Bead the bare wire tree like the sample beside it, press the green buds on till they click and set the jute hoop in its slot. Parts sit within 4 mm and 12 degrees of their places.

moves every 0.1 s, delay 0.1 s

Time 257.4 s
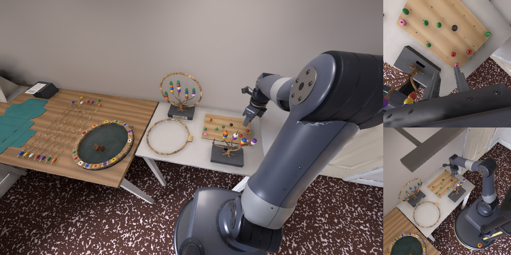C554 R572639363499600499571501570032e554534296

R527543521501509500500
R525540520500509500500
R520532516500507499500
R513522510501505499500
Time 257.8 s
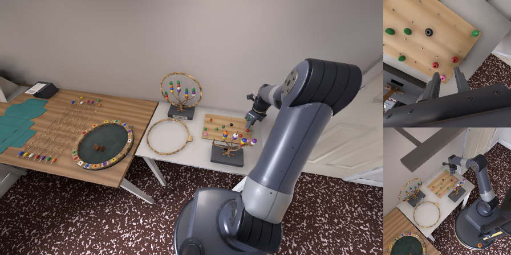C554 R584658372499600499580501560032e563546312

R507510504
hold
R500499499
hold
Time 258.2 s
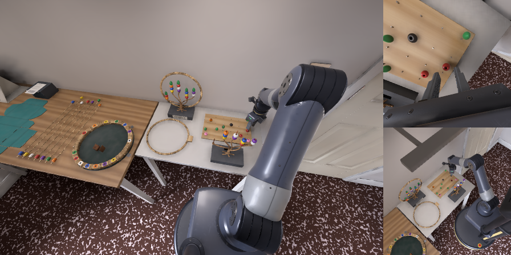C554 R588664375500600500583500556032e566550317

hold
hold
R499499499
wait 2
R500499499
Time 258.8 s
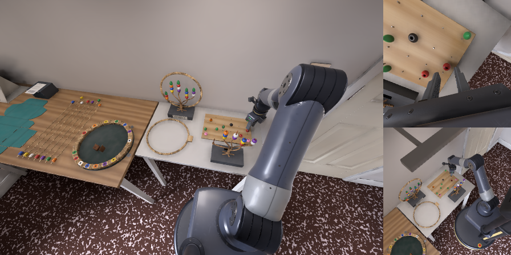C554 R587664375500600500583500556032e565550316

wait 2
R500506498
R500513498
R500517499
R500517499
